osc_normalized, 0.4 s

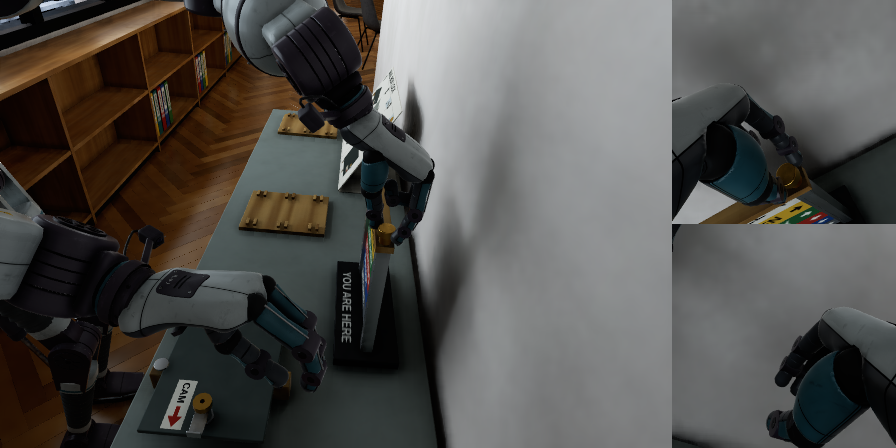R 579 -623 275, 59 -27 -76, 69 -32 65, 29, tips 21 33 153, 30 83 154, 6 83 155. L 735 -418 306, -1 0 -100, -98 19 1, 0, tips 7 -45 154, 39 -73 156, 9 -56 87. Base. Camera 554 -896 663, 17 79 -58, 98 -16 7

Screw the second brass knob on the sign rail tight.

[0.000, 0.000, 0.000, 0.000, 0.000, 0.000, 0.51, 0.000, 0.000, 0.000, 0.000, 0.000, 0.000, 0.000, 0.000, 0.000, 0.000, 0.000, 0.000, 0.000, 0.000, 0.000, 0.79, 0.043, 0.083, -0.002, -0.049, -0.081, 0.002, 0.000, 0.000, 0.000, 0.000, 0.000, 0.000]
